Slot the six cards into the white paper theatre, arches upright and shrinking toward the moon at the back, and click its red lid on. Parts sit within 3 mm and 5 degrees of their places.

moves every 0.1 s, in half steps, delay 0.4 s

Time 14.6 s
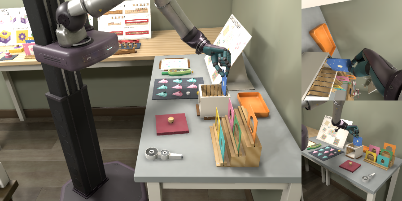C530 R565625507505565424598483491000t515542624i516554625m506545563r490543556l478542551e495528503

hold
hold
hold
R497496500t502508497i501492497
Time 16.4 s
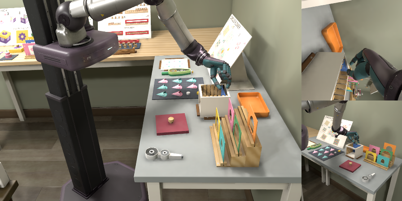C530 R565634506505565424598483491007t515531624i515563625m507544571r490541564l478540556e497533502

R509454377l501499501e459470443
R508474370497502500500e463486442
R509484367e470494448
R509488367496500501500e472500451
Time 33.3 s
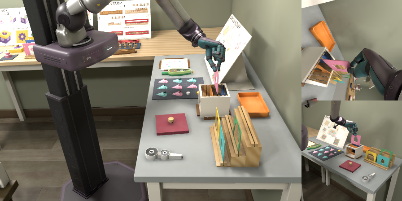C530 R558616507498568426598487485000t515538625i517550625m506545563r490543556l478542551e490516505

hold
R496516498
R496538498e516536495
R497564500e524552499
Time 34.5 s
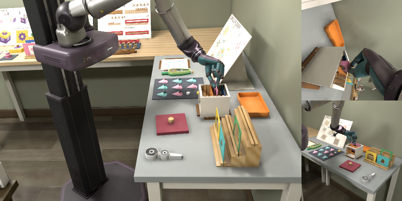C530 R558636507498568427598487486000t515538625i517550625m506545563r490543556l478542551e497531506

R497496500t500504499i500499500
Rt500499500i500501500
Rt500497500i499503501
Rt500495500i499505501
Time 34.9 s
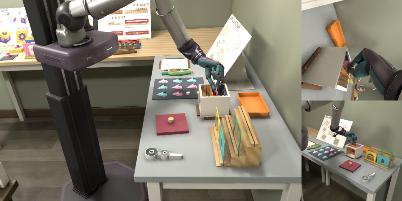C530 R558637507499568427598487486000t515538625i517550625m506545563r490543556l478542551e497532506

Rt500490499i498517500m500499505r500498504l500498504
Rt500493500i498513500m500499506r500499503l500499503
Rt500499500i499507499m500500505r500498506l501498505
Rt500503500m500501504r500499504l501499503
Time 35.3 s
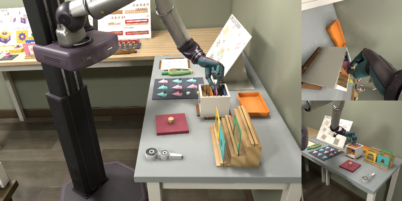C530 R558637507499568427598487486000t515534625i517552626m506545563r490543556l478542551e497532506

Ri500499500m500500502r500500504
Rm500500502r500500502l500500502
Rm500500502r500500502
Rm500500502r500500502l500500502
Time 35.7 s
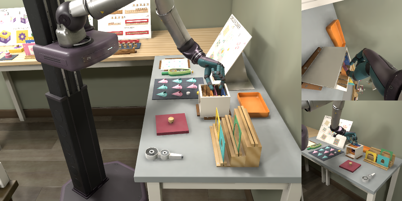C530 R558637507499568427598487486009t515530625i515563626m506545569r490541562l479539556e497532506

Rm500500502r500500502
Rr500499501l501500502
Rm500499501r500499501
Rm500499501
R498494497
R497476487
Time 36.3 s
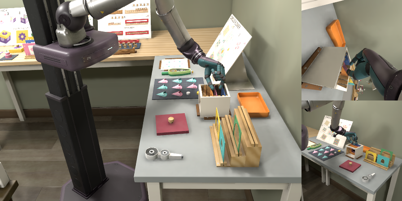C530 R558637507499568427598487486007t515531624i515563626m507544574r490540566l479539560e497532506

R497456470
R499436440
R498430413
R501442386499498498500e454448437
R500460372496498498500e457464435
R501478363496498498500e462480434
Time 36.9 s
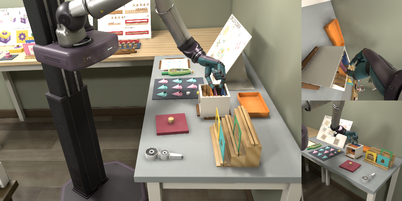C530 R558634506499568427598487486007t515531624i515562626m507543574r490540566l479539560e496529505

R501486360496498498500
R501490360498498497500
R500492359496496498500
R500492359496496498500
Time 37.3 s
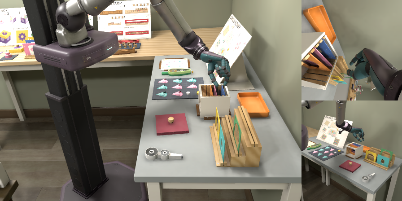C530 R559623486500567426598486487007t515531624i515562626m507543574r490540566l479539560e487519493

R499492362496498498500e467508444
R500496369498498497500
R499504384498498497500
R497520411498498497500
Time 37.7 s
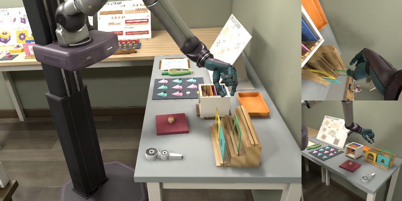C530 R560622462501566424598485489007t515531624i515562626m507543574r490540566l479539560e482518484

R498534441
R498544471
R499546488
R498532497
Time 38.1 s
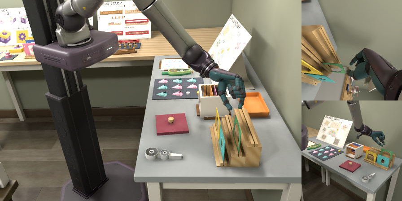C530 R560622440503564423598484490007t515531624i515562626m507543574r490540566l479539560e477521476

R497516500
hold
hold
hold
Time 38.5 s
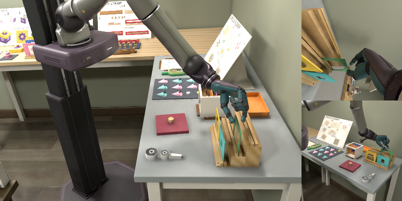C530 R560629434503564423598483491007t515531624i515562626m507543574r490540566l479539560e479527473

R498502501t500505500i501494500
R498504501
Rt500505500i501494500
R500500500t500505500i501494500
Rt500505500i501494500
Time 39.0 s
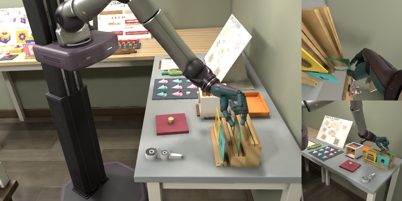C530 R560631434504564423598483491007t515531624i515562626m507543574r490540566l479539560e479528473

Rt500505500
Rt500502499i500496499
Rt501506498i501494498m500500499r500500499l500500499
Rt501511496i501490496m500500497r500500497l500500497
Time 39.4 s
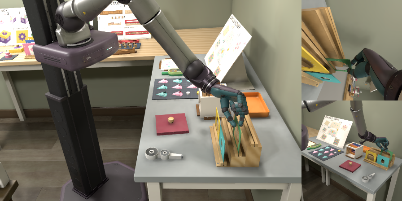C530 R560631434504564423598483491000t515538625i517555626m507543574r490540566l479539560e480528473

Rt501513495i502488495
Rm500500497r500500497l501500497
Rm500500497r500500497
R496486501t502511496m500500497r500500497l501501498
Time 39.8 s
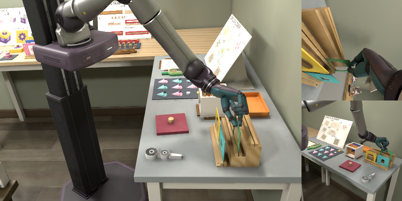C530 R561631434504564423598483491000t515539625i517551626m507543573r490540565l479539559e480528473

R496462501m500500497r500500497l500500498
R497428502e478450507
R497396502m500500497r500501497l500500498e468426514
R492394526e468420524
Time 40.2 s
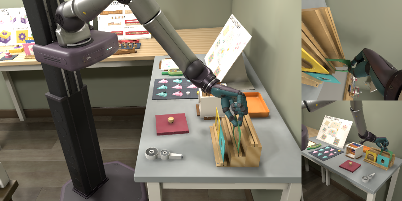C530 R561631435504564423598483491000t515540624i517552625m507544569r490540561l479540555e479528473

R484418565m500500497l500501498
R476456607m500501498r499501498
R472480628
R471492636
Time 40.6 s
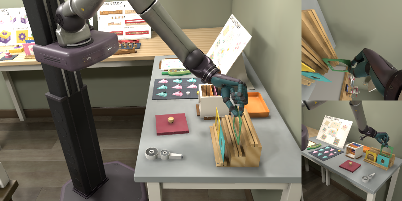C530 R560619435504564423598483491000t515540624i517552625m507544566r491540558l479540553e476521475

R469498637m500501499r500502499l500501499e521486547
R469500637e524492547
R468500636e525496549
R471498636e529498554
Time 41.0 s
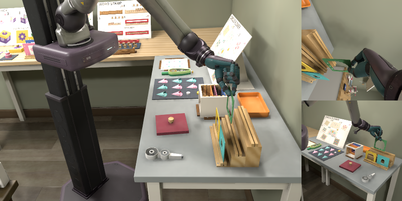C530 R556611455504564423598483491000t515540624i517552625m507545563r490541556l479540552e475509484

R469498637e530502558
R471498636e531506560
R470500634e532510561
R472506618
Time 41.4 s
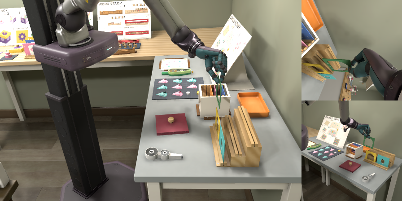C530 R552611475504564423598483491000t515540624i517552625m507545562r490543556l478541551e478508490

R478514590
R486518557
R492512526
R495506509
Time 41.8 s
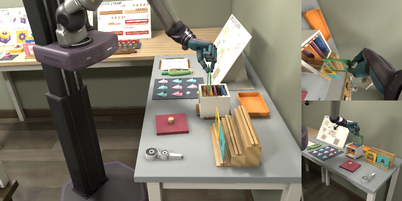C530 R548611499504564423598483491000t515540624i517552625m507545562r490543556l478541551e483508500

hold
hold
hold
R496502498498500497500
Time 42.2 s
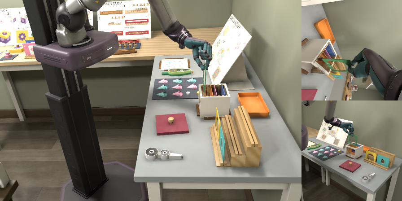C530 R546614508504564423598483491000t515540624i517552625m507545562r490543556l478541551e487511506

R496508495
R495514496498498494500
R496518498
R497522500
R497526500500500500500
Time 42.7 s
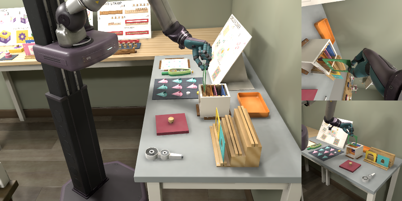C530 R546614508504563422598482491000t515540624i517552625m507545562r490543556l478541551e488512507

R497538500
R497550500
R497568500
R497578500e534570504
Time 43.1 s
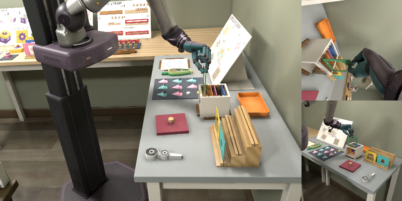C530 R546618508506563422598480491000t515540624i517552625m507545562r490543556l478541551e490515507

R497576500
R497562500
R497536500
R497516500
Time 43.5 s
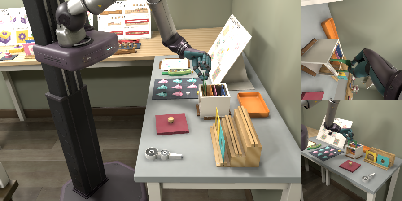C530 R546629508505563422598481491000t515540624i517552625m507545562r490543556l478541551e495523508

hold
hold
hold
Rt502509497i501491497
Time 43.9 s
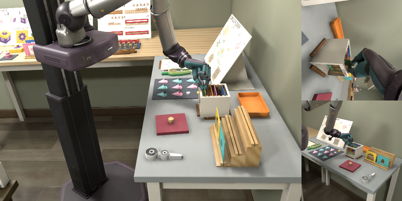C530 R546637508505562422598481491000t515540624i517552625m507545562r490543556l478541551e498531509

R497496500t500503499i500497499
Rt500499500i500501500
Rt500497500i500503500
Rt500495500i500505500
Rt500491500i499510499m500499505r500498504l500500503
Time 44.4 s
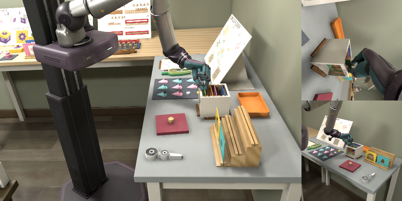C530 R546637508506563422598481492000t515539624i516552626m507545562r490543556l478541551e498531509

Rt501491500i499508500m500498507r500499504l500499503
Rt501491500m500499508r500498507l501498505
Rm500501504l500499503
R497490492t502495501m500500502r500500503
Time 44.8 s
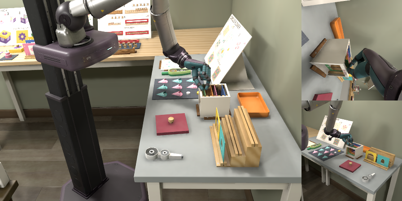C530 R546637508506563422598481492001t514535624i516558625m507545564r490542557l478541552e498530509

R498474481m499500502r500500502l500500502
R502460453503500500500r500500502
R507454421t500503501m500500502r500500502
R511462393506502501500t500505500m500500502l501500502
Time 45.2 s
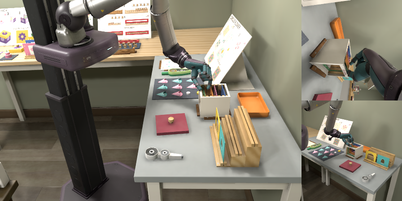C530 R546637508506563422598481492010t514528623i516563626m507544571r490540563l478540556e497530509

R512478377508500501500r500500501e458466426
R512492372508500501500e459478423
R511502367508500501500t499501500e460488425
R512508377508500501500l500499500e467498434
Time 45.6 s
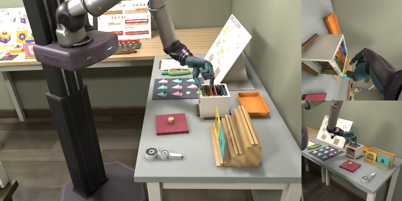C530 R547630497505564423598481491010t516529625i516563626m506544574r490541565l478540558e493522502

R510514391507500500500
R507524417506500501500
R503536442504500499500
R500542467
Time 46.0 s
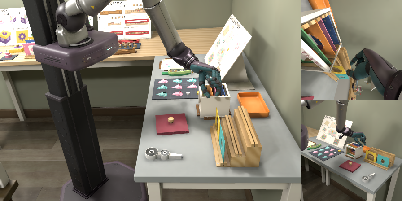C530 R550630475504568426598483490008t515531624i516563626m506544574r490540566l479539559e486520489

R499546486
R498538494
hold
hold
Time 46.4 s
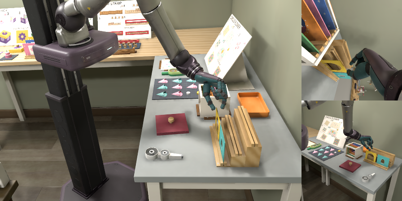C530 R551636464504570429598483489007t515531625i516563626m506544574r490540566l479539559e485523483

hold
hold
R498502501t500505500i500495500
R498504501
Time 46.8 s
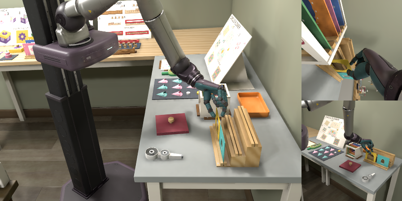C530 R551641463504570429598483489007t515531625i516563626m506544574r490540566l479539559e486528483

Rt500505500i500494500
Rt500505500i500494500
Rt500505500i501494500
Rt500505500i501494500
Rt500502499
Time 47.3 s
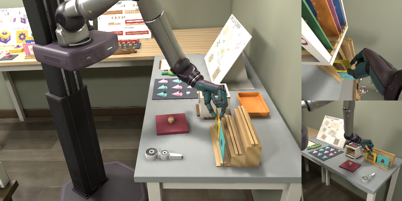C530 R551641463504570429598483489001t515535625i516558626m506544574r490540566l479539559e486528483

Rt501506497i501493497m500500499r500500499
Rt501511496i501490496m500500497r500500497l501500497
Rt502514495i502491496
Rm500500497r500500497
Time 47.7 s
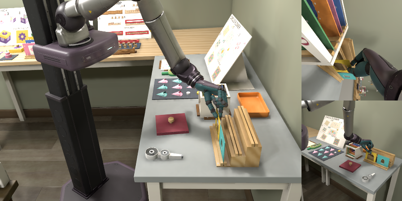C530 R551641463504570429598483489000t515539625i517553626m506544574r490540566l479539559e486528483

Rt502513496i501493497m500500497r500500497l501501497
R497488500m500500497r500500497
R497468500
R497438500m500500497r500500497l500500498e476450501
R497408500e464428505
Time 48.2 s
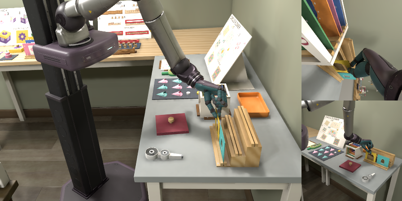C530 R551641463504570429598483489000t515538625i518550625m506544571r490540563l479539557e486528483

R497388500m500500497r500501497l500501498e453410511
R497376500e447402520
R496388521i501494497m500501497l500501499e455414530
R494414555r499501499e472434539
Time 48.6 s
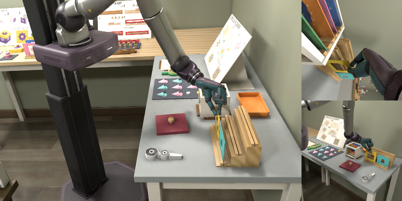C530 R551637463504570429598483489000t515538625i517549625m506544568r490540560l479540554e485525483

R494448590e495462546
R494474613
R494490623t502514495r500501499l500501499
R494496626
